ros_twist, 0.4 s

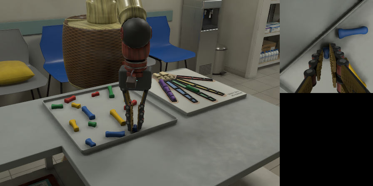R 651 -469 849, 1 0 -100, -83 -56 -1, 14. Base. Camera 1137 -1062 1289, -57 72 -40, 78 63 2

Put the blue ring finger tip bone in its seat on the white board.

twist: {linear: {x: 0.003, y: 0.020, z: 0.092}, angular: {x: 0.00, y: 0.00, z: -0.20}}
gripper: {position: 0.000}
cmd_vel: {linear: {x: 0.000, y: 0.000}, angular: {z: 0.000}}
